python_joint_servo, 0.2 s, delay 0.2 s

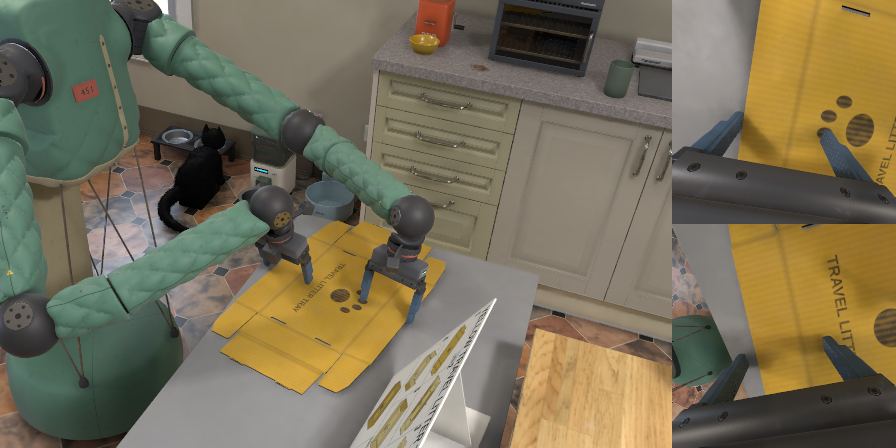R joints 51 39 -53 109 -108 91 -25, 733 -113 17, 3 31 -95, 99 -12 0, 99. L joints 69 2 -59 52 -112 92 -56, 974 -121 16, -6 -24 -97, -99 15 3, 102. Torso joints 591. Camera 1305 -1240 1010, -31 76 -57, 91 42 6
right.servo_j([0.898, 0.681, -0.931, 1.911, -1.877, 1.595, -0.438])
right.gripper.move(0.099)
left.servo_j([1.212, 0.043, -1.027, 0.912, -1.962, 1.607, -0.985])
left.gripper.move(0.102)
torso.move(0.591)

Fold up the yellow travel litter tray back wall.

right.servo_j([0.893, 0.673, -0.936, 1.884, -1.849, 1.608, -0.440])
right.gripper.move(0.100)
left.servo_j([1.161, 0.098, -0.935, 1.039, -1.884, 1.570, -0.870])
left.gripper.move(0.100)
torso.move(0.590)
